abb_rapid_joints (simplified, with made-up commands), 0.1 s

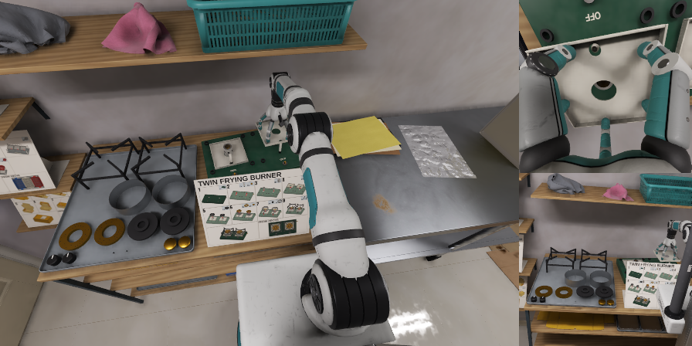R joints 1 71 38 0 71 -37, 804 -14 156, 0 0 -100, 82 58 0, 135, tips 0 -76 147, 76 -25 146, 45 61 147, -44 61 147, -72 -23 147. Torso joints 839. Base. Camera 18 176 896, 59 -8 -81, -14 -99 0
MoveAbsJ [1.2,70.9,38.1,0.3,70.9,-36.6], v10, fine, tool0;
g_MoveTo 135.2;
Set_thumb [0.0,-76.1,146.7];
Set_index [76.0,-24.8,146.4];
Set_middle [44.6,61.5,147.2];
Set_ring [-43.8,60.6,147.2];
Set_little [-71.9,-22.9,147.1];
Set_torso [838.7];
Set_base [0.0,0.0,0.0];

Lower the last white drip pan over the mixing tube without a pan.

MoveAbsJ [1.3,71.3,37.9,0.1,70.5,-36.5], v50, fine, tool0;
g_MoveTo 157.9;
Set_thumb [0.0,-95.7,141.3];
Set_index [75.3,-25.2,146.0];
Set_middle [84.0,87.5,123.1];
Set_ring [-69.7,97.7,125.2];
Set_little [-110.9,-48.6,124.1];
Set_base [0.1,0.3,0.0];
